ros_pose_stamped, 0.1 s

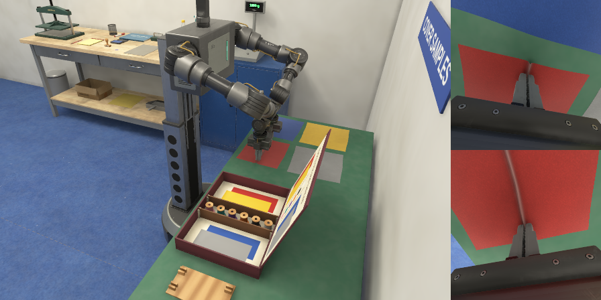R 394 -74 816, 0 0 -100, 100 4 0, 2. L 387 114 816, 0 0 -100, 100 4 0, 2. Base. Camera 837 -1337 1752, -37 74 -56, 89 45 0
right_pose: {position: {x: 0.3938, y: -0.0740, z: 0.8157}, orientation: {x: -0.693, y: -0.721, z: 0.000, w: 0.001}}
right_gripper: {position: 0.0019}
left_pose: {position: {x: 0.3870, y: 0.1144, z: 0.8158}, orientation: {x: -0.692, y: -0.722, z: 0.000, w: 0.000}}
left_gripper: {position: 0.0019}
base: {forward: 0.0000, left: 0.0000, turn_left: 0.000}

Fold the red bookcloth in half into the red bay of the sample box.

right_pose: {position: {x: 0.3940, y: -0.0741, z: 0.8298}, orientation: {x: -0.693, y: -0.721, z: 0.000, w: 0.001}}
right_gripper: {position: 0.0012}
left_pose: {position: {x: 0.3868, y: 0.1154, z: 0.8301}, orientation: {x: -0.692, y: -0.722, z: -0.001, w: 0.000}}
left_gripper: {position: 0.0000}
